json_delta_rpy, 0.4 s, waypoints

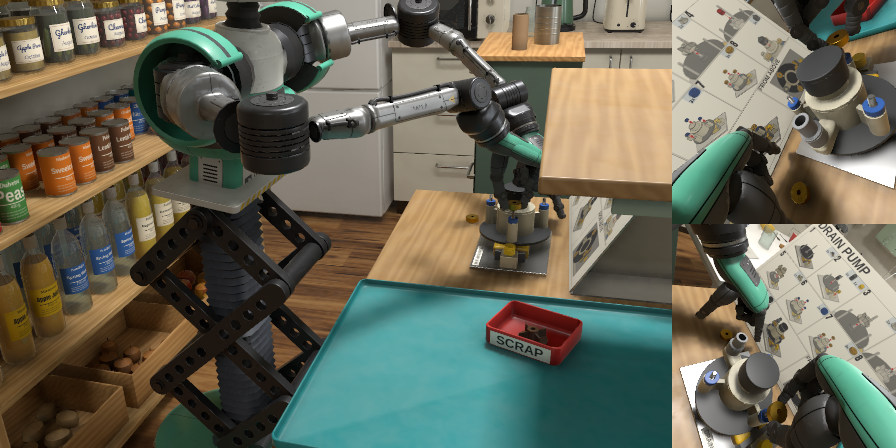R 572 -66 112, 1 -1 -100, 82 58 0, 11, tips 15 28 125, 16 63 125, 7 45 65, -10 42 58, -22 41 53. L 597 107 40, 1 0 -100, -81 59 -1, 71, tips 16 11 123, 15 -106 124, 7 -44 74, -10 -40 66, -21 -39 59. Base. Camera 685 -1207 558, -33 86 -39, 94 34 -5

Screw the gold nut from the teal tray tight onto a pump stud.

{"right": {"position": {"x": 1.1, "y": 1.5, "z": -1.9}, "grip": 0.00, "thumb": {"thumb_x": 0.1, "thumb_y": 6.3, "thumb_z": -1.3}, "index": {"index_x": 0.6, "index_y": -6.1, "index_z": -0.8}, "middle": {"middle_x": -0.1, "middle_y": -0.5, "middle_z": -0.5}, "ring": {"ring_x": 0.0, "ring_y": 0.1, "ring_z": 0.0}, "little": {"little_x": 0.3, "little_y": 0.0, "little_z": 0.0}}, "left": {"position": {"x": 0.0, "y": -0.1, "z": 0.1}, "grip": 0.58, "thumb": {"thumb_x": -1.3, "thumb_y": -12.4, "thumb_z": 0.7}, "index": {"index_x": -0.2, "index_y": 10.9, "index_z": 1.7}, "middle": {"middle_x": 0.0, "middle_y": 0.2, "middle_z": -0.4}, "ring": {"ring_x": 0.0, "ring_y": 0.0, "ring_z": 0.1}, "little": {"little_x": 0.4, "little_y": 0.0, "little_z": 0.1}}, "base": {"forward": -0.1, "left": 0.0, "turn_left": 0.0}}
